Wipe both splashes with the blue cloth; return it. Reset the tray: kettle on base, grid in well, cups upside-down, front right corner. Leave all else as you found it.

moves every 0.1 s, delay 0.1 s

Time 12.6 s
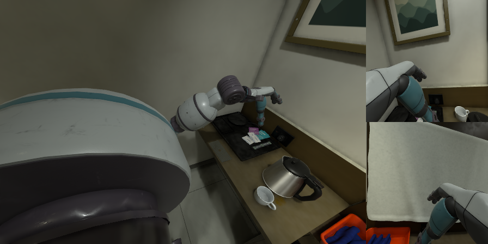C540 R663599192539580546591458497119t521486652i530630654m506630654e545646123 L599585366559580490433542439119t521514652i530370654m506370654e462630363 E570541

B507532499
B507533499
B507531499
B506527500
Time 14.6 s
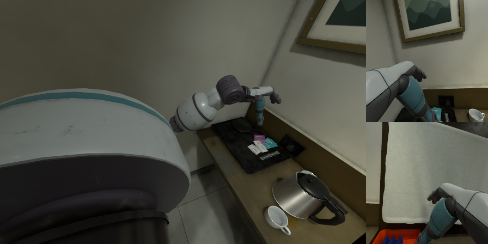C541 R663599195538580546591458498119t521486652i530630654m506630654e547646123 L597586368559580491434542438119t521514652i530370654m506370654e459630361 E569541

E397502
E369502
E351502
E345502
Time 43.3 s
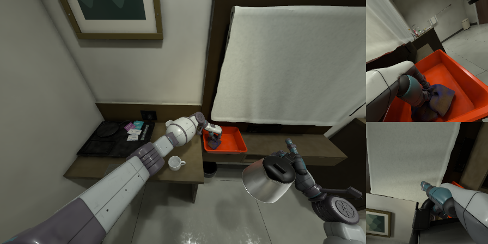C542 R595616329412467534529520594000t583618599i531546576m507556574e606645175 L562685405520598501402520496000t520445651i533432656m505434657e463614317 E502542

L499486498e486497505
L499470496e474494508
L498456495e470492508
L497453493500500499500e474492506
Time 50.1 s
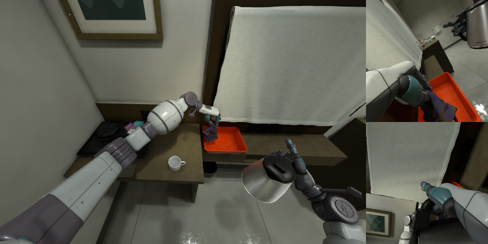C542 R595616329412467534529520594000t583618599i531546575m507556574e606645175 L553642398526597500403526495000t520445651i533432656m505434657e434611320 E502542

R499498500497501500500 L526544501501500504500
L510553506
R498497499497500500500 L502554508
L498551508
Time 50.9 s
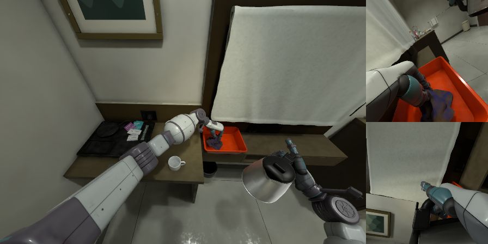C542 R595616329412468534529520594000t583618599i531546575m507556574e606645175 L563677402520598500402520496000t520445651i533432656m505434657e456614318 E502542

R499498499 L499524502e510499499
L499513501
L499505500
hold
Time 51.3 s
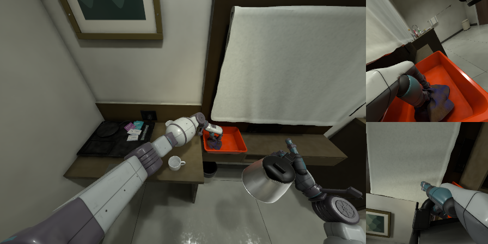C542 R595616329412468534529520594000t583618599i531546575m507556574e606645175 L563684403521598500402521496000t520445651i533432656m505434657e461614318 E502542

hold
L500500500500500500500
hold
hold
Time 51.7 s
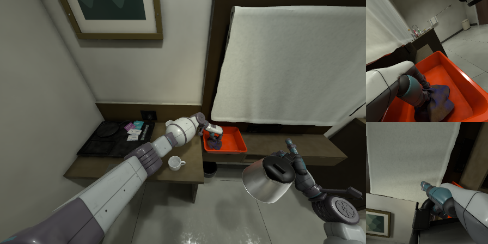C542 R595616329412468534529520594000t583618599i531546575m507556574e606645175 L563684403521598500402521496000t520445651i533432656m505434657e461614318 E502542

L499502500
hold
L500500500
hold
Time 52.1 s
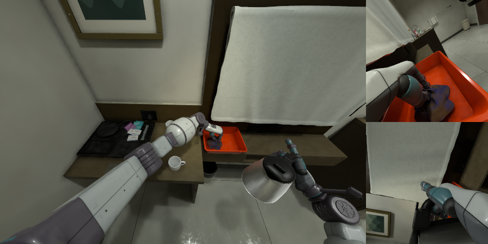C542 R595616329412468534529520594000t583618599i531546575m507556574e606645175 L563684403521598500402521496000t520445651i533432656m505434657e461614318 E502542

hold
hold
hold
Lt504487495i496518493m502508495
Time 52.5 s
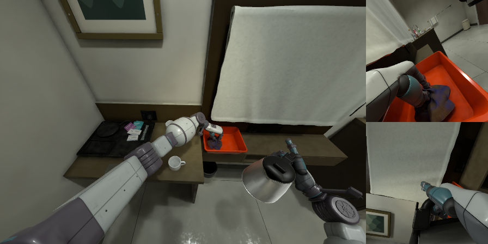C542 R595616329412468534529520594000t583618599i531546575m507556574e606645175 L563684403521598500402521496000t520445651i533432656m505434657e461614318 E502542

Lt502507500i498497499m501493497
Lt501524502i498484498m501482498
Lt502528503i498481499m501484499
Lt501528503i499481499m500484500
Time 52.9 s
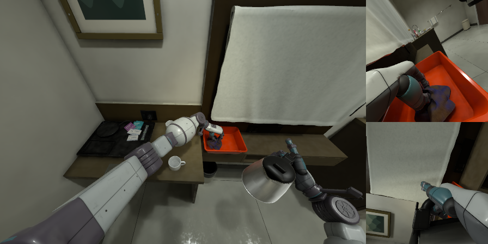C542 R595616329412468534529520594000t583618599i531546575m507556574e606645175 L563684403521598500402521496011t521455651i530424655m506423654e461614318 E502542

Lt501523501i500492499m500492500
Lt501519501
Lt501516501i500501500m500499500
hold
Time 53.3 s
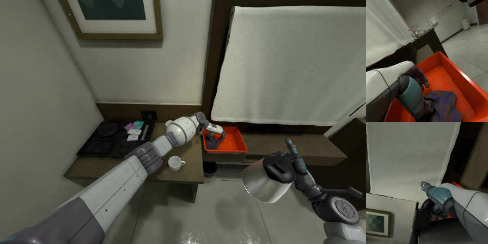C542 R595616329412468534529520594000t583618599i531546575m507556574e606645175 L563683403520598501402520496042t522474652i530411654m506411654e461614318 E502542

L498504499t500510501
L497503499t500508501
L496500499t500507501
L497496499t500505501
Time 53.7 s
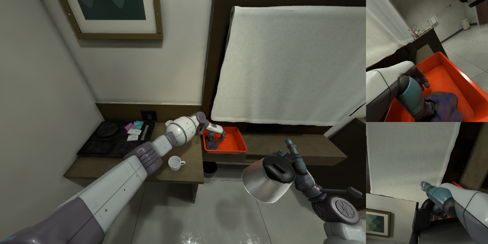C542 R595616329412468534529520594000t583618599i531546575m507556574e606645175 L563683403520598500402520496045t522477653i530412655m506411654e461614318 E502542

L497491498t499504501
L497477495t499501501
L495463491t500499501
L493451487500499499500t500495500
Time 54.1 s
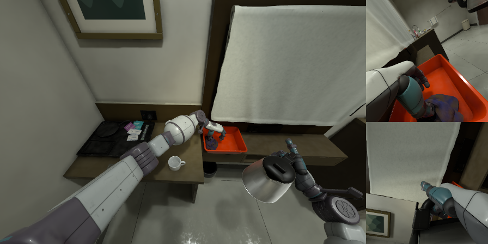C542 R595616329412468535529520594000t583618599i531546575m507556574e606644175 L562677401520598500402520495048t521481654i530412655m506411654e457614318 E502542

L489450483500498499500t500493500e460497503
L479454479499493497500t500494499
L466461474498487494500t500496499
L451474469497479489500
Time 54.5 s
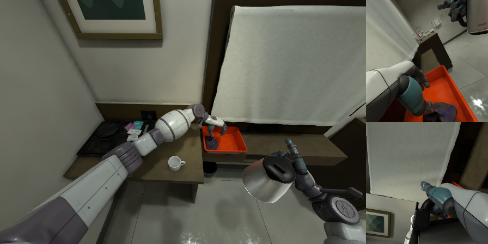C542 R595616329412468534529520594000t583618599i531546575m507556574e606645175 L556658394522598502403522489042t521474653i530412655m506411654e440614318 E502542

L442482465498474484500t500499500
L439491464498472482500
L439493465499473481500e425530429
L440496466499474481500e426515432
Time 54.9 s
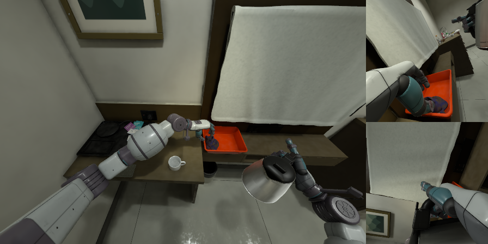C542 R595616329412468534529520594000t583618599i531546575m507556574e607644175 L536650381540591511419540456040t522472653i530412655m506411654e408627299 E502542

L437499466499475481500e428505431
L436500465497477482500e438503428
L436500464495479485500e449502427
L439498465492479490500e460501431
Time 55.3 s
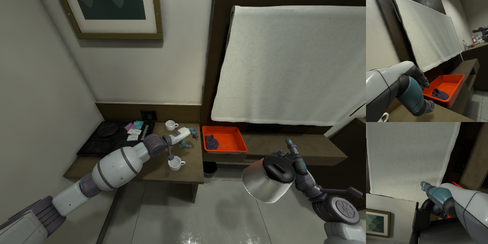C542 R595616329412468534529520594000t583618599i531546575m507556574e606645175 L511649368555580525451555433040t522472653i530412655m506411654e381631271 E502542

L443496466490480494500e472504432
L445493468488479497500e483507433
L444491467487478499500e489507435
L447491469488479500500
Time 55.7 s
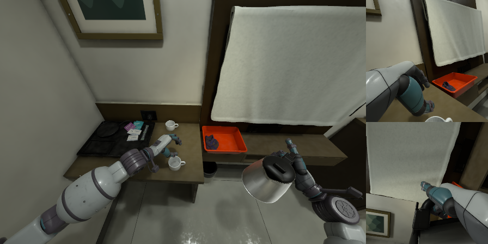C542 R595616329412468535529520594000t583618599i531546575m507556574e606645175 L489646355554579529477547415040t522472653i530412655m506411654e368633244 E502542

L456493474491482500500
L470496483495487500500
L485500492497493500500
hold
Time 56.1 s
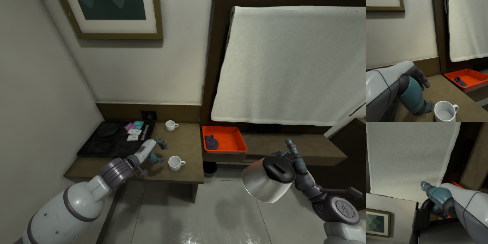C542 R595616329412468534529520594000t583618599i531546575m507556574e606645175 L473643345549581531496538408040t522472653i530412655m506411654e365633225 E502542

hold
L499501500
hold
hold
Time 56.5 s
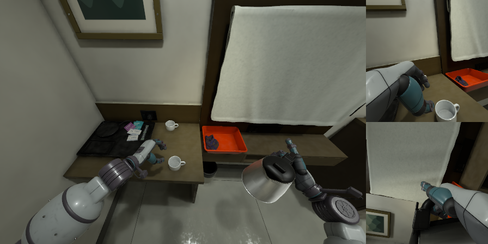C542 R595616329412468534529520594000t583618599i531546575m507556574e606645175 L473643345548582531497537407040t522472653i530412655m506411654e366634223 E502542

hold
L499501499
hold
hold
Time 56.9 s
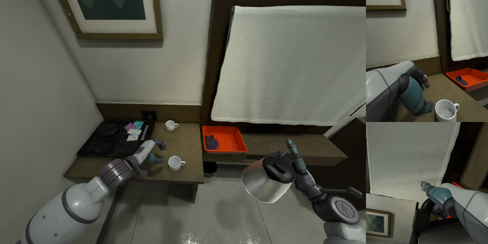C542 R595616329412468534529520594000t583618599i531546575m507556574e606645175 L473644345548582531497537407040t522472653i530412655m506411654e366634223 E502542

L499500500
hold
hold
Lt500504501i500495501m500504498
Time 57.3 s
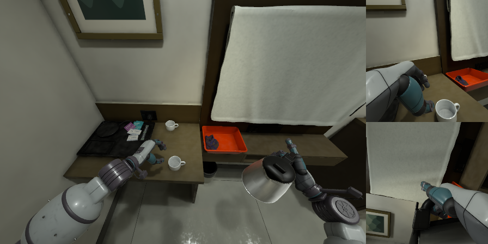C542 R595616329412468534529520594000t583618599i531546575m507556574e606645175 L473644345548582531497537407040t522472653i530412655m506411654e366633223 E502542

Lt499515502i497482502m501519486
Lt500525502i494470501m501529466
Lt500535498i493470498m502528448
Lt501527497i495477496m501513458
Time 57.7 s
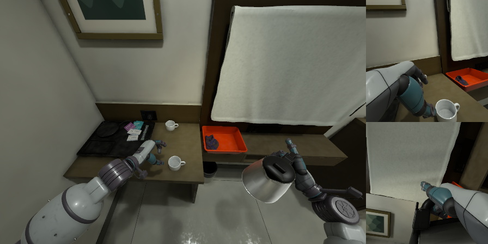C542 R595616329412468534529520594000t583618599i531546575m507556574e606645175 L473644345548582531497537407059t521492656i526388657m507437629e366633223 E502542

Lt500516497m501505479
Lt500506498m501502492
Lm501501495
hold
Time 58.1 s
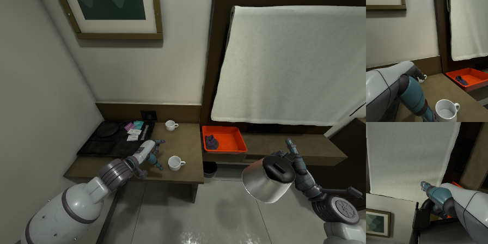C542 R595616329412468534529520594000t583618599i531546575m507556574e606645175 L473644345548582531497537407085t521514652i522371653m508447596e366633223 E502542

Lm500499498
B500501502
B501502504
B501503506
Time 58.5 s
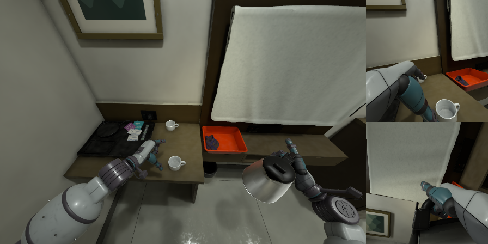C542 R595616329412468534529520594000t583618599i531546575m507556574e606645175 L472644345548582531497537407085t521514651i522371653m509446593e365633223 E502542

B501504507
B501505509
B501506510
B501507512
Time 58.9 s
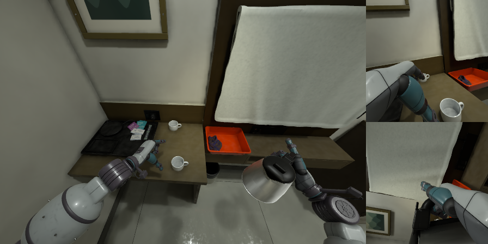C542 R595616329412468534529520594000t583618599i531546575m507556574e606645174 L472644345548582531497537407085t521514651i522371653m509446593e366633223 E502542

B502507513
B502508514
B502508515
B502509516
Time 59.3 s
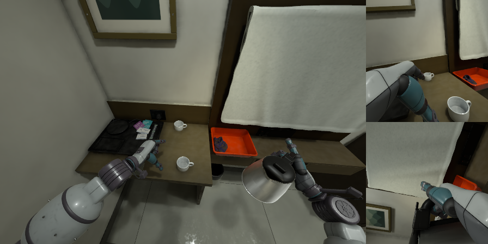C542 R595616329412468534529520594000t583618599i531546575m507556574e606645174 L472644345548582531497537407085t521514651i522371653m509446593e366633223 E502542

B502509518
B502510518
B502510518
B503511518
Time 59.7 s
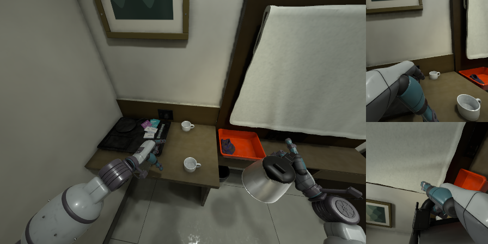C542 R595616329412468534529520594000t583618599i531546575m507556574e606645174 L472644345548582531497537407085t521514651i522371653m509446593e366633224 E502542

B503511519
B503511520
B502510519
B502510519
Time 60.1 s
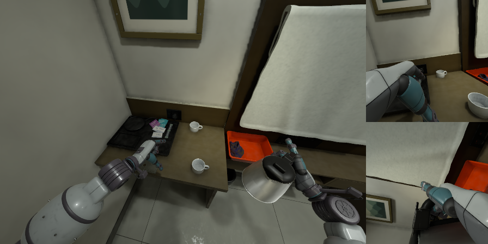C542 R595616329412468534529520594000t583618599i531546575m507556574e607645174 L473644345548582531497537407085t521514651i522371653m509446593e366633224 E502542

B502510518
B502510518
B502509517
B502509516
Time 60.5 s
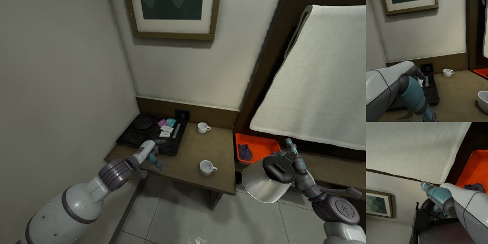C542 R595616329412468534529520594000t583618599i531546575m507556574e606645174 L473644345548582531497537407085t521514651i522371653m509446593e366633224 E502542

B502509515
B502508514
B502507513
B502506511
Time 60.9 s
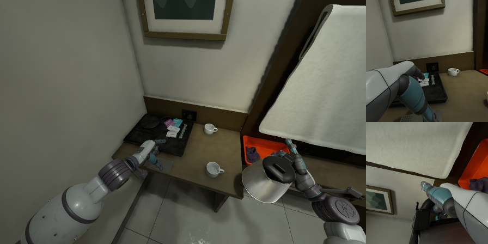C542 R595616329412468534529520594000t583618599i531546575m507556574e606645174 L473644345548582531497537407085t521514651i522371653m509446593e366633223 E502542

B501505510
B501505509
B501504507
B501503505
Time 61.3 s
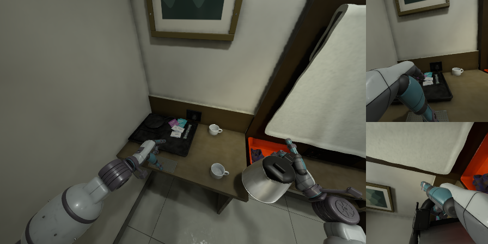C542 R595616329412468534529520594000t583618599i531546575m507556574e606645175 L472644345548582531497537407085t521514651i522371653m509446593e366633223 E502542

B500502503
hold
hold
hold
